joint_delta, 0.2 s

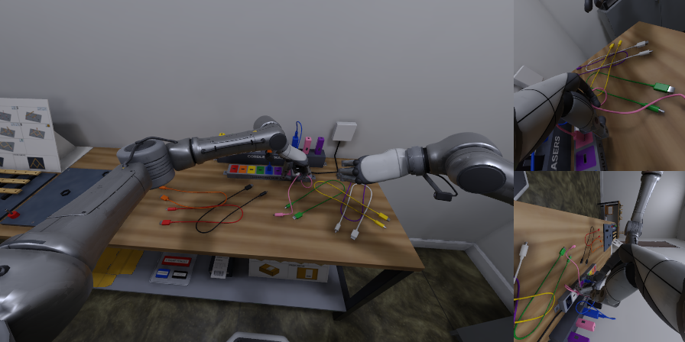R joints 31 82 -26 136 99 -39 -72, 549 -224 186, 70 26 -67, -34 94 0, 12, tips 15 31 134, 17 70 135, 6 48 81, -11 43 71. L joints 73 26 -67 85 86 -56 -18, 656 -99 51, 0 -1 -100, -8 100 -1, 10, tips 17 -32 122, 18 -70 124, 6 -47 80, -11 -44 72. Torso joints 652. Base. Head 4 42. Camera 139 4 556, 74 6 -68, 7 -100 0

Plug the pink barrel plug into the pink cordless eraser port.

R500500500500499500501501t500500500i500500500m500500500r500500500 L516542499583500494560500t500500499i500501500m500499500r500500500 B500500500 E500500
